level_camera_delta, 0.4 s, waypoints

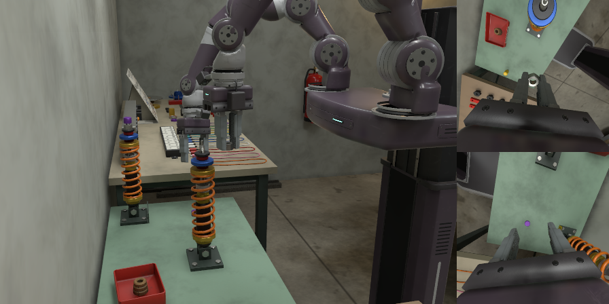R -105 374 1232, 2 97 -26, -78 -15 -61, 60. L -1 229 865, 0 100 -1, 88 1 47, 21. Base. Camera 1274, 0 28 96, 100 0 0

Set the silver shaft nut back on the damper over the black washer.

R495609517528463507500 L451473582501445501479 B500500500
